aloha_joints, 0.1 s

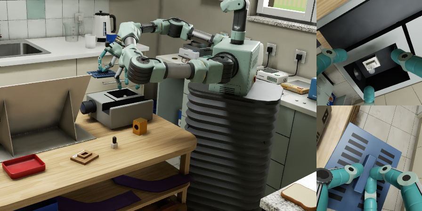R joints 104 2 -102 62 120 -61 113, 660 123 172, 35 45 -82, 79 -62 0, 7, tips 0 -18 145, 6 5 144, -6 6 143. L joints 93 50 -72 110 -134 139 71, 452 262 161, -1 0 -100, 46 89 -1, 72, tips 0 44 147, 38 -22 147, -39 -23 146. Torso joints 322. Base. Camera -273 1824 703, 32 -88 -35, -93 -36 6
[1.620, 0.872, -1.251, 1.914, -2.343, 2.429, 1.233, 0.51, 0.000, 0.044, 0.147, 0.038, -0.022, 0.147, -0.039, -0.023, 0.146, 1.823, 0.042, -1.774, 1.075, 2.102, -1.071, 1.981, 0.05, 0.000, -0.018, 0.145, 0.006, 0.005, 0.144, -0.006, 0.006, 0.143, 0.322, 0.000, 0.000, 0.000]

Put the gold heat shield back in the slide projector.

[1.638, 1.075, -1.227, 2.050, -2.296, 2.460, 1.210, 0.51, 0.000, 0.044, 0.147, 0.038, -0.022, 0.147, -0.038, -0.022, 0.146, 1.823, 0.043, -1.774, 1.074, 2.103, -1.072, 1.980, 0.14, 0.000, 0.016, 0.121, -0.005, -0.020, 0.128, 0.005, -0.017, 0.128, 0.322, 0.000, 0.000, -0.001]
